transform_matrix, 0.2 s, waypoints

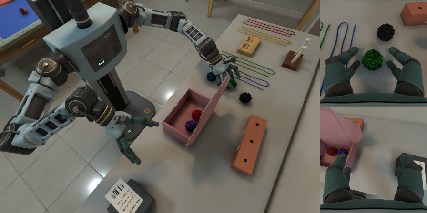R 550 -236 192, 73 15 -67, 21 -98 0, 112, tips 19 -66 131, 19 66 131, -19 66 131, -19 -66 131. L 671 280 42, 76 -1 -65, -1 -100 0, 65, tips 19 41 131, 19 -41 131, -19 -41 131, -19 41 131. Base. Camera 719 -317 688, -35 37 -86, 80 59 -7
right matrix: 0.654 0.210 0.727 0.550 0.143 -0.978 0.154 -0.236 0.743 0.003 -0.670 0.192; gripper: 0.112; thumb: 0.019 -0.066 0.131; index: 0.019 0.066 0.131; middle: -0.019 0.066 0.131; ring: -0.019 -0.066 0.131
left matrix: 0.646 -0.008 0.763 0.671 -0.005 -1.000 -0.007 0.280 0.763 0.001 -0.646 0.042; gripper: 0.065; thumb: 0.019 0.041 0.131; index: 0.019 -0.041 0.131; middle: -0.019 -0.041 0.131; ring: -0.019 0.041 0.131
base: 0.000 0.000 0.000

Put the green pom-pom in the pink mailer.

right matrix: 0.649 0.211 0.731 0.550 0.152 -0.977 0.148 -0.237 0.746 0.015 -0.666 0.192
left matrix: 0.644 -0.008 0.765 0.675 -0.005 -1.000 -0.007 0.280 0.765 0.001 -0.644 0.032; gripper: 0.061; thumb: 0.019 0.035 0.131; index: 0.019 -0.035 0.131; middle: -0.019 -0.035 0.131; ring: -0.019 0.035 0.131
